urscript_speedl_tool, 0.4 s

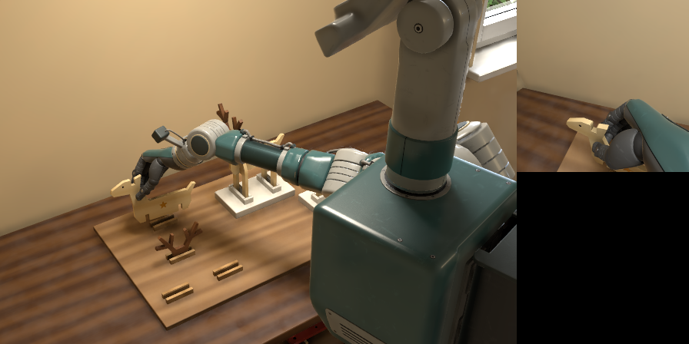R -265 911 1213, -48 82 -31, -54 0 84, 3, tips 17 40 124, 21 58 125, 4 57 124, -12 70 122, -28 72 109. Base. Camera 1035, 0 58 82, 100 1 0

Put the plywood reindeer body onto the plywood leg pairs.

speedl(in_tool([0.057, -0.059, -0.186, -0.28, -0.02, 0.39]), a=5)
rq_move(255)
set_thumb([0.000, 0.000, 0.000])
set_index([0.000, 0.000, 0.000])
set_middle([0.000, 0.000, 0.000])
set_ring([0.000, 0.000, 0.000])
set_little([0.000, 0.000, 0.000])
set_base([0.000, 0.000, 0.000])
